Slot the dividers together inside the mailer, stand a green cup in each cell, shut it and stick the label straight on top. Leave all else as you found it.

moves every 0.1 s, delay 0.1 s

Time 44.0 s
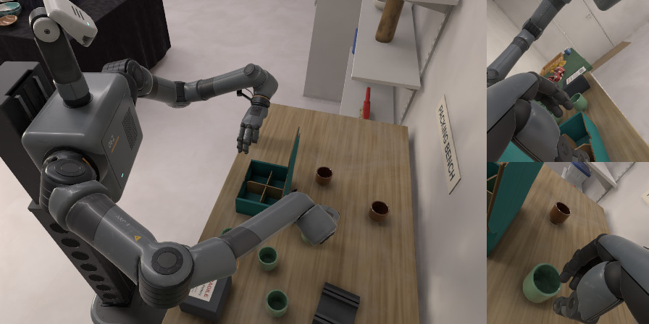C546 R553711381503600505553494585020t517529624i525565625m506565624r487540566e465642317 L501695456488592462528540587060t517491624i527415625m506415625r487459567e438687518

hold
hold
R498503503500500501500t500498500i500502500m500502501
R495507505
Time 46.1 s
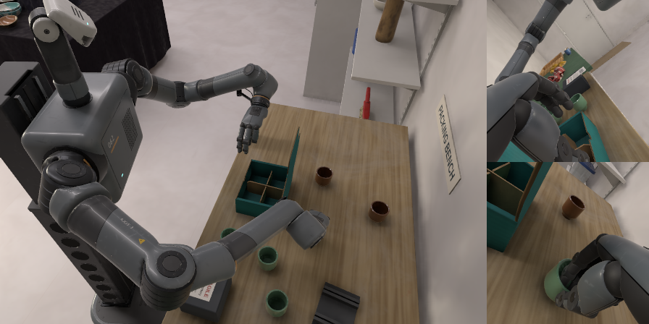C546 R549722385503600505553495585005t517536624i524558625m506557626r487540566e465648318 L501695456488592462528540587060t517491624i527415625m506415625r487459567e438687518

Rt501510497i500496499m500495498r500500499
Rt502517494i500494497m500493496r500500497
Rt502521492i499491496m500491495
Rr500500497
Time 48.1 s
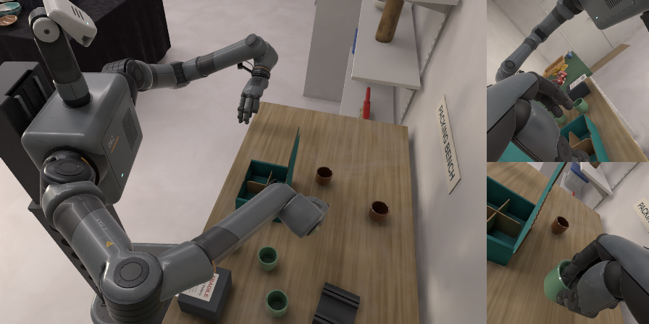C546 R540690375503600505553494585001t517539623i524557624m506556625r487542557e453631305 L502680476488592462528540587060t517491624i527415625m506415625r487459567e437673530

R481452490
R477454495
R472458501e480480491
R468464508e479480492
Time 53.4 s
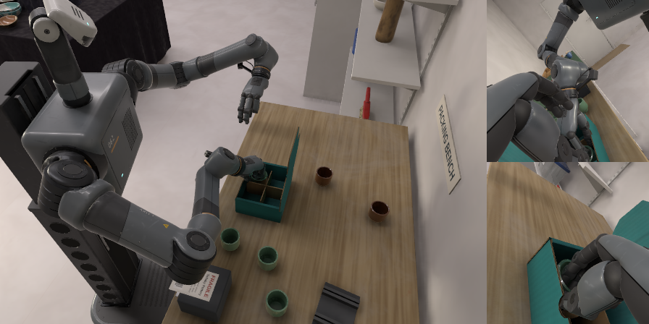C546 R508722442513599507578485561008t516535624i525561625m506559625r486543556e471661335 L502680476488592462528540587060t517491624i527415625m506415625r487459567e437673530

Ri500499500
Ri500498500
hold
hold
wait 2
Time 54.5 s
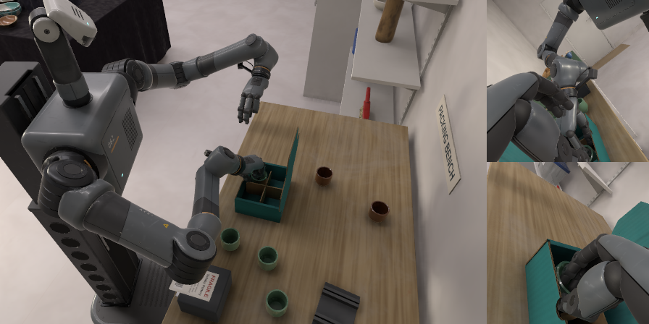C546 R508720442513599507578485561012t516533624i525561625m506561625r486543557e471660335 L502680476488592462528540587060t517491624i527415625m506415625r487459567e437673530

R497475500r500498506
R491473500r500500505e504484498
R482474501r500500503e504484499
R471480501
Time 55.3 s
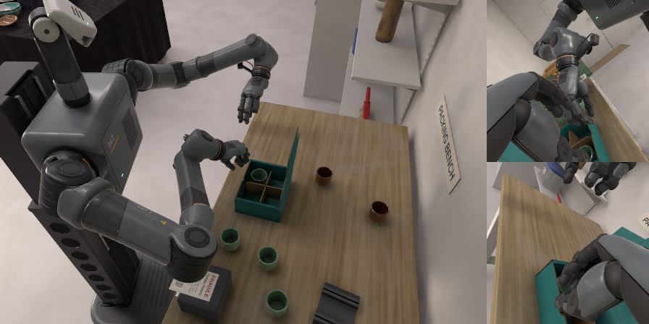C546 R491705443513599507578485561012t516533624i525561625m506561624r487540566e472655334 L502680476488592462528540587060t517491624i527415625m506415625r487459567e437673530

R483505501
R492503500
R498501500
hold
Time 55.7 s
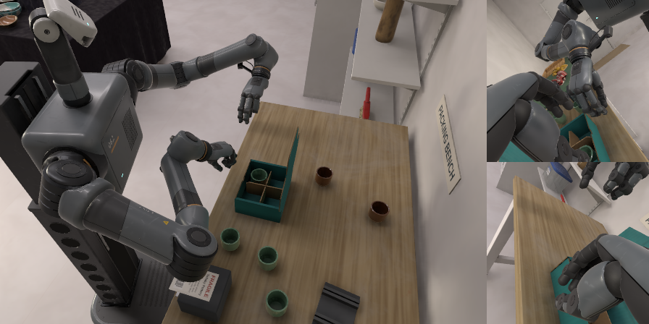C546 R483707443513599507578485561012t516533624i525561625m506561624r487540566e472657335 L502680476488592462528540587060t517491624i527415625m506415625r487459567e437673530

hold
B499500499
B495500492
B487500478
L499499499 B478501460
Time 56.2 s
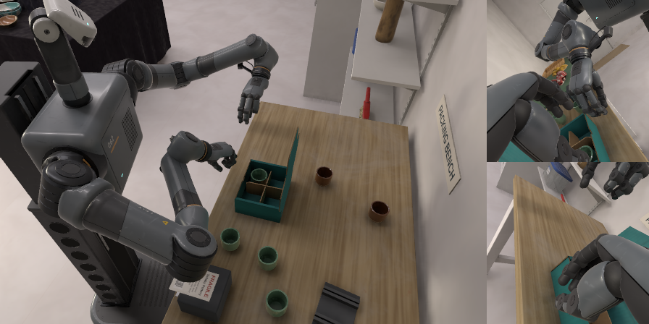C546 R482707443513599507578486561012t516533624i525561625m506561624r487540566e471657335 L502680476488592462528540587060t517491624i527415625m506415625r487459567e437673530

R497499498 B470502446
L497498497 B464502436
R498499498 B460503432
B459503431
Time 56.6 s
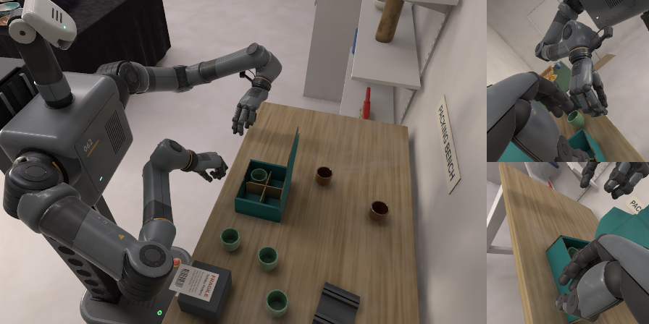C546 R473707429514599505586486548012t516533624i525561625m506561624r487540566e446657325 L497680459482592464541540582060t517491624i527415625m506415625r487459567e441673522

B460503432
B464502440
B469502448
B476501461
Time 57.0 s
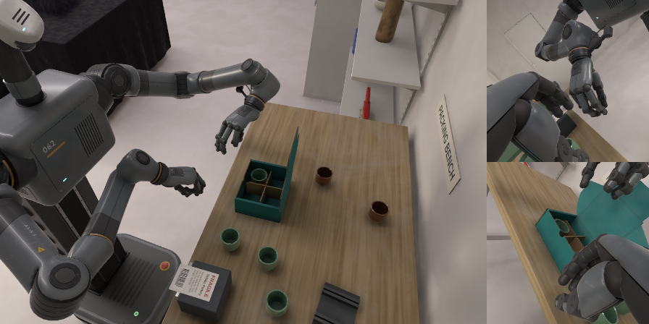C546 R456707414515599502594485530012t516533624i525561625m506561624r487540566e408657317 L486680438475592469557540572060t517491624i527415625m506415625r487459567e445673511

R502501501 L502501501 B484501475
B493500490
R502501501 L502501502 B498500491
B498500483
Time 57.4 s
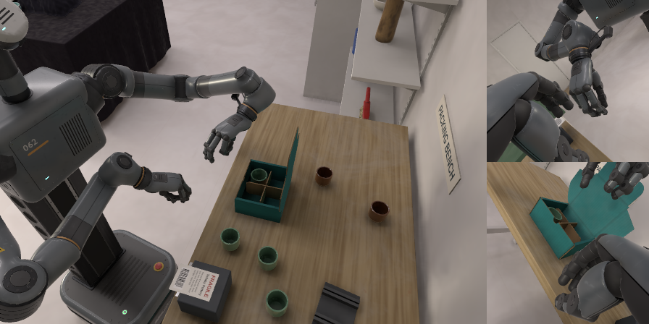C546 R448707410515599500597485521012t516533624i525561625m506561624r487540566e392657317 L480680431473592471563540567060t517491624i527415625m506415625r487459567e445673507

B497500477
hold
L498499499500500500500
hold
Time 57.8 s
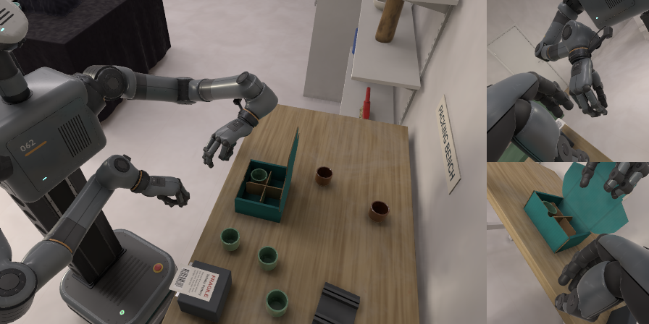C546 R446707405515599500597485517012t516533624i525561625m506561624r487540566e387657315 L479680425471592472566540564060t517491624i527415625m506415625r487459567e448673503

hold
hold
L499499499
hold
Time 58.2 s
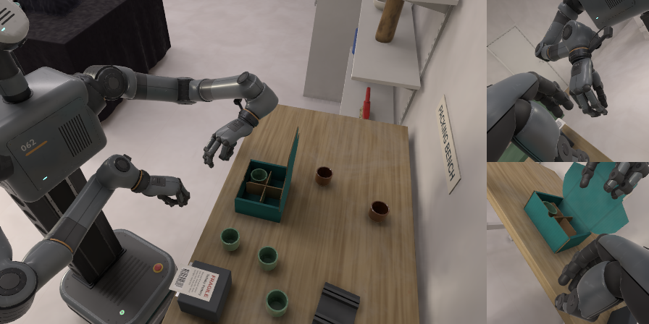C546 R447707406515599500597486517012t516533624i525561625m506561624r487540566e387658315 L480680426471592472566540564060t517491624i527415625m506415625r487459567e448673504

hold
hold
L502501496501498500500t500498500i500503500m500503500
L504503489501496500500t500492500i499508500m500508500
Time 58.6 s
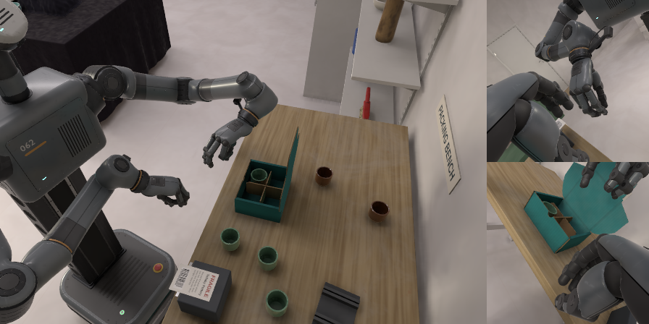C546 R447707406515599500597486517012t516533624i525561625m506561624r487540566e387657315 L480680426471592472566540564060t517491624i527415625m506415625r487459567e448673504

L507506478502492499500t500489500i499512500m500512500
L509509469504489499500t500489500i499512500m500512500
L510512461505486499500t500490500i499510500m500511500
L512513454505483498500t500492500m500505500
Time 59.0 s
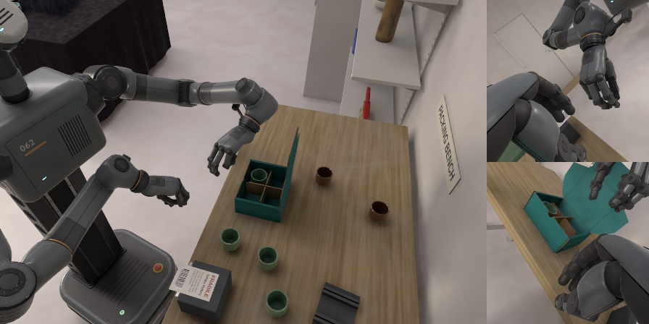C546 R447707406515599500597486517012t516533624i525561625m506561624r487540566e387657315 L483683417474593473558537572039t517482624i526427625m506426625r487459567e450674500

L513512451505482498500t500497500m500503500
L515511450505481498500t500501500
L518509452505481497500t500495499i500504499m500504499r500500499
L522507453505481497500t500498500i500501500m500501500r500501500
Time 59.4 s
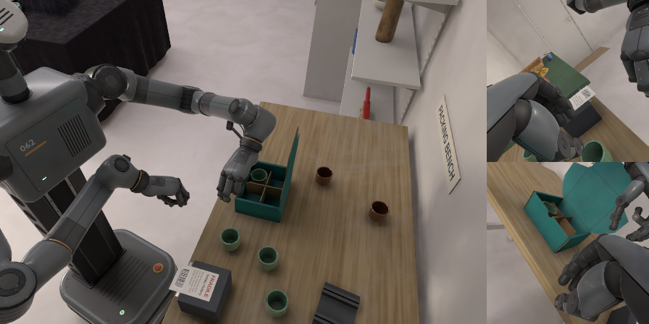C546 R447707406515599500597486517012t516533624i525561625m506561624r487540566e387657315 L489688397482595475538530588027t517476624i525432625m506432625r487459567e454675492

L526505454505481498500t500498500
L528506456505482498500r500500501
L528508459505482497500i500499500
L527511461505482497500
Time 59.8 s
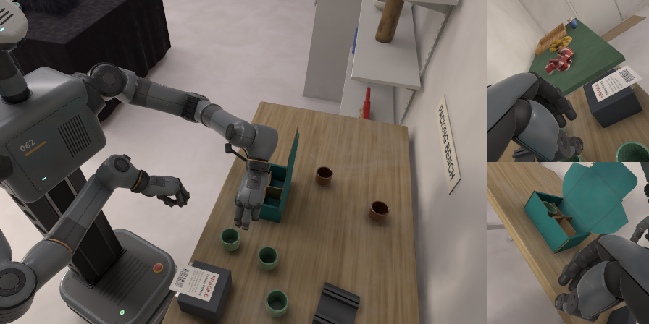C546 R447707406515599500597486517012t516533624i525561625m506561624r487540566e387657316 L500691377490598480513521597024t517474624i525434625m506433625r487460567e460673478

L526515463505483497500
L525519465505483498500
L524524466505483498500
L523527468505483497500
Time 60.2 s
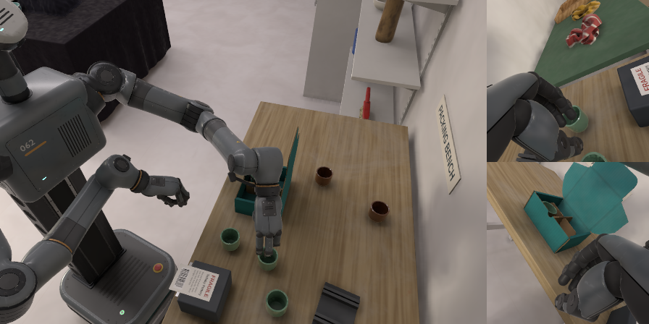C546 R447707406515599500597486517012t516533624i525561625m506561624r487540566e387657315 L511698361496599487489513599024t517474624i525433625m506433625r487460567e462671463

L520526471504484497500
L518522475503486497500
L514516482503490498500
L510509489502494499500
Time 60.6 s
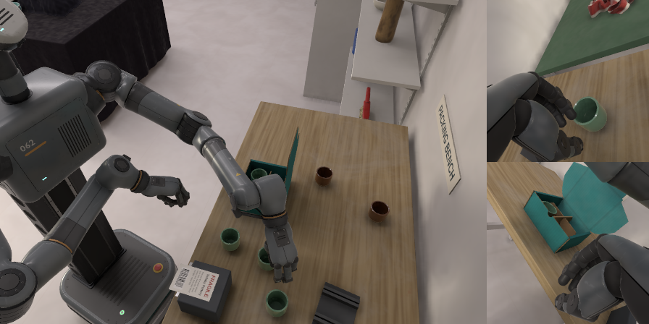C546 R447707406515599500597486517012t516533624i525561625m506561624r487540566e387657315 L520709349501600493466507594024t517474624i525433625m506433625r487460567e461669447

L505504495
hold
hold
hold
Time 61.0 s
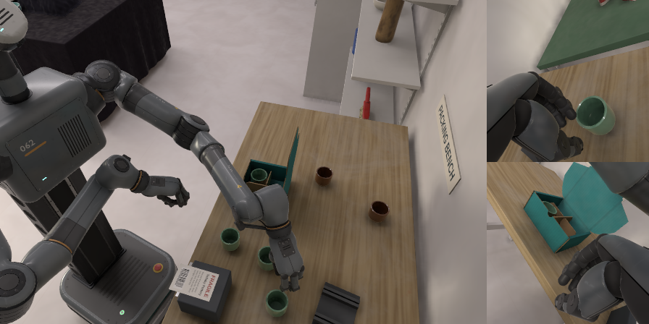C546 R447707406515599500597486517012t516533624i525561625m506561624r487540566e387657315 L523712346502600495462505592024t517474624i525433625m506433625r487460567e460668441

hold
L498502498
L496505496
L493508493500499499500
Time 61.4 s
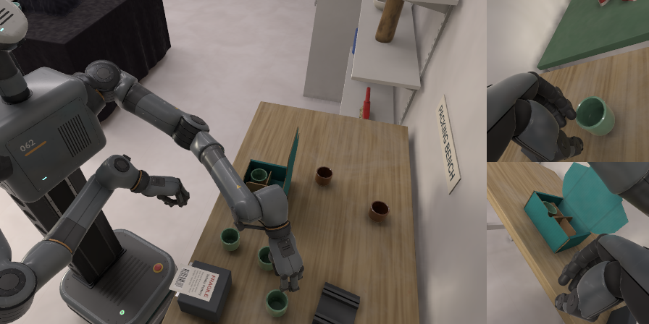C546 R447707406515599500597486517012t516533624i525561625m506561624r487540566e387657315 L522712345502600495462505592024t517474624i525433625m506433625r487460567e460668441

L491511491
L490514491
L491516491
L494515494
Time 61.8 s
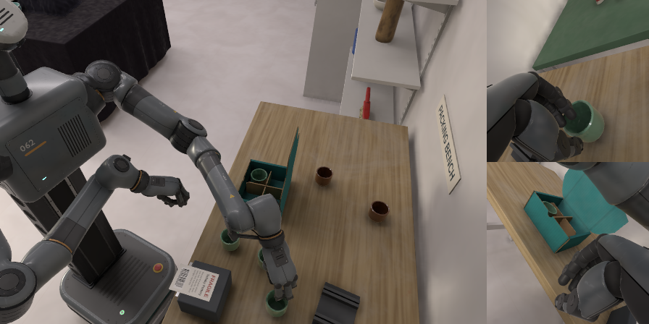C546 R447707406515599500597486517012t516533624i525561625m506561624r487540566e387657315 L519718341502600495461505592024t517474624i525433625m506433625r487460567e458670439

L497512497
L499508500
L500505500
hold
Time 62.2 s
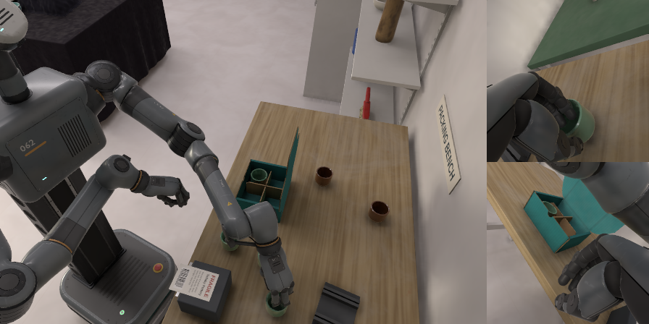C546 R447707406515599500597486517012t516533624i525561625m506561624r487540566e387657315 L517722340502600495461505592024t517474624i525433625m506433625r487460567e457672438

L500500500
hold
hold
L500497500
L500493500
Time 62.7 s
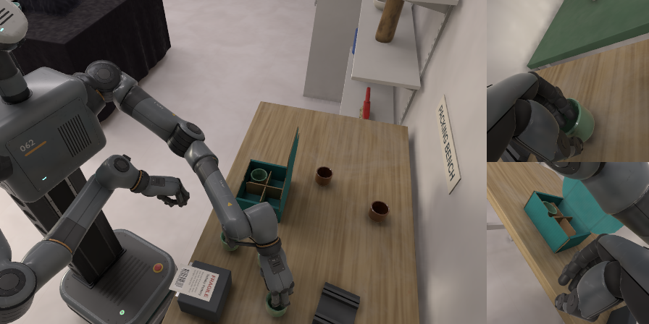C546 R447707406515599500597486517012t516533624i525561625m506561624r487540566e387657315 L517723340502600495461505592024t517474624i525433625m506433625r487460567e456672438

L502486501
L503482503
L507480505
L509481506
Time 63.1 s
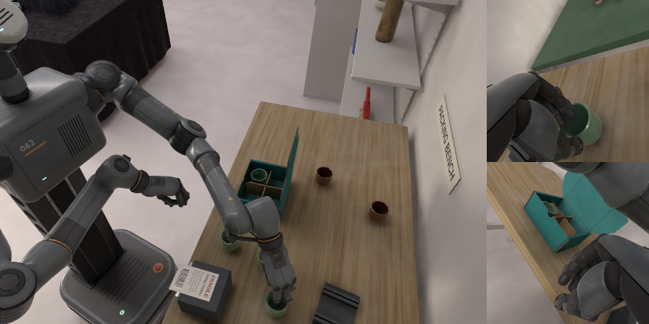C546 R447707406515599500597486517012t516533624i525561625m506561624r487540566e387657315 L519716341503600495461506592024t517474624i525433625m506433625r487460567e458671439

L509486506
L507492505500501501500
L504496502
L501498500500500500500
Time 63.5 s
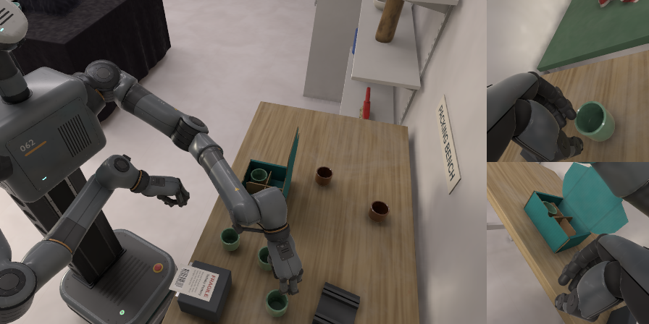C546 R447707406515599500597486517012t516533624i525561625m506561624r487540566e387657315 L522711343502600495461505592024t517474624i525433625m506433625r487460567e460668439

L500500500
hold
hold
L497503498e501499502
L494507497
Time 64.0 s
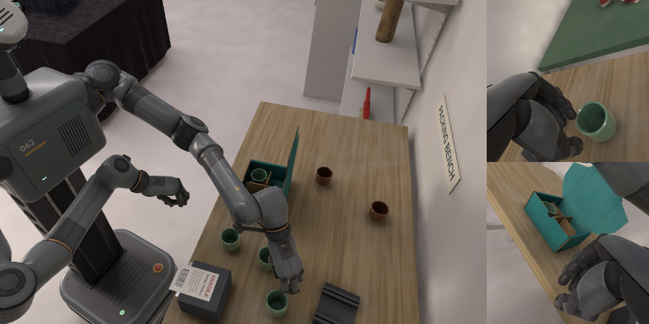C546 R447707406515599500597486517012t516533624i525561625m506561624r487540566e387658315 L522711343502600495461505592024t517474624i525433625m506433625r487460567e460667439

L491513495
L489518494
L491519494
L494518497
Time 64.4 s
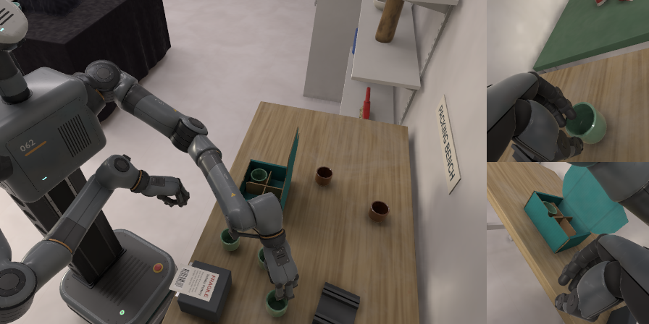C546 R447707406515599500597486517012t516533624i525561625m506561624r487540566e387658315 L518717341502600495461505592024t517474624i525433625m506433625r487460567e458670439

L497513499
L499508500
L500503500
hold
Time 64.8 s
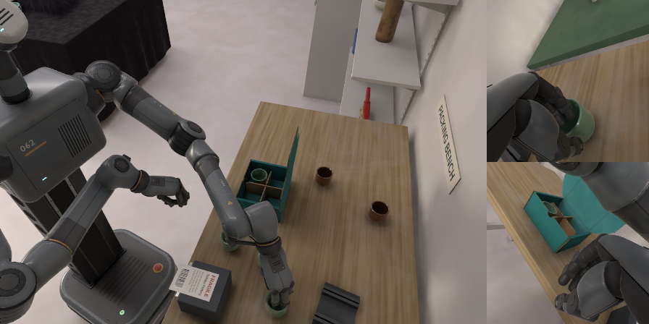C546 R447707406515599500597486517012t516533624i525561625m506561624r487540566e387658315 L517722340502600495461505592024t517474624i525433625m506433625r487460567e457671438

hold
L500496500
L500492500
L502487501
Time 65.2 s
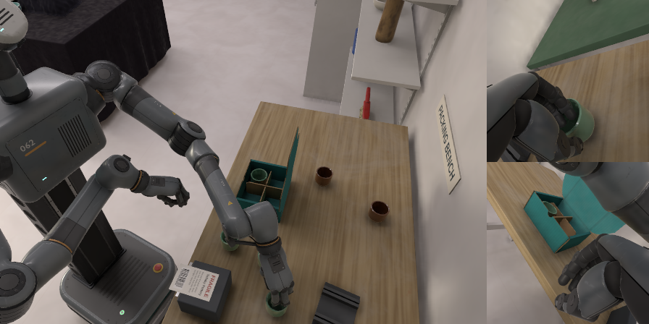C546 R447707406515599500597486517012t516533624i525561625m506561624r487540566e387658315 L517722340502600495461505592024t517474624i525433625m506433625r487460567e457671438

L504482502
L507480504
L510481506
L509487506
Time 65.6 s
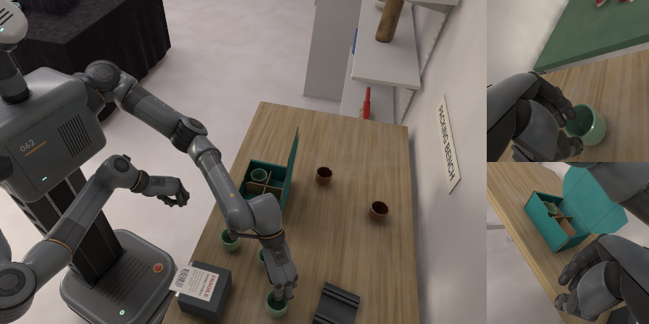C546 R447707406515599500597486517012t516533624i525561625m506561624r487540566e387658315 L520714342502600495461505592024t517474624i525433625m506433625r487460567e459669439

L507492505
L504496503
hold
L500500500
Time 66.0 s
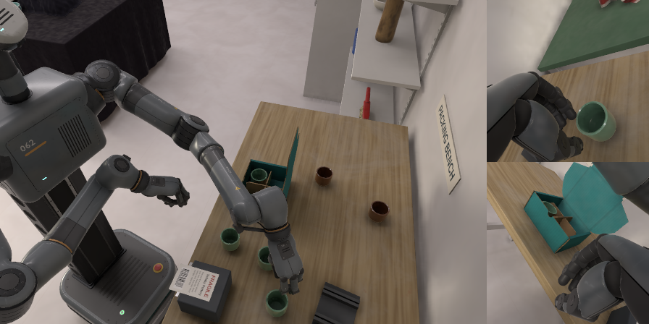C546 R447707406515599500597486517012t516533624i525561625m506561624r487540566e387658315 L522711343502600495461505592024t517474624i525433625m506433625r487460567e460667440

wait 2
L497504498
L494508496
L491513495
L489517494
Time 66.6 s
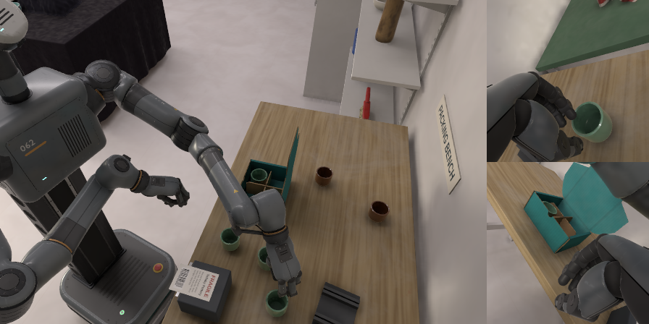C546 R447707406515599500597486517012t516533624i525561625m506561624r487540566e387658315 L521713342502600495461505592024t517474624i525433625m506433625r487460567e460668439

L491519494
L494518496
L497513499
L499508500
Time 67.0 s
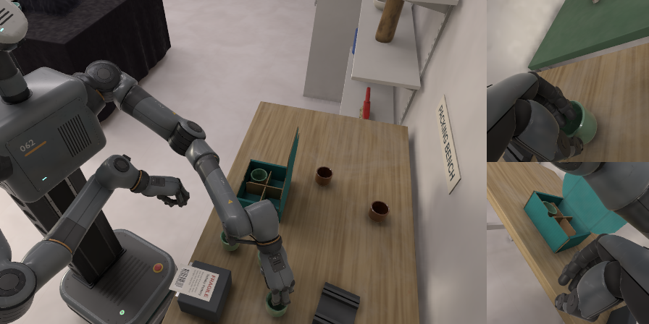C546 R447707406515599500597486517012t516533624i525561625m506561624r487540566e387658315 L517721340502600495461505592024t517474624i525433625m506433625r487460567e457671438

hold
hold
hold
hold
L500497500
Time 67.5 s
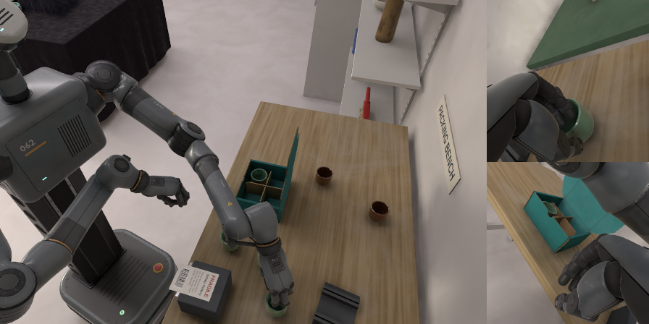C546 R447707406515599500597486517012t516533624i525561625m506561624r487540566e387658315 L517722340502600495461505592024t517474624i525433625m506433625r487460567e457672438

L500493500
L502487501
L504482502
L507480504
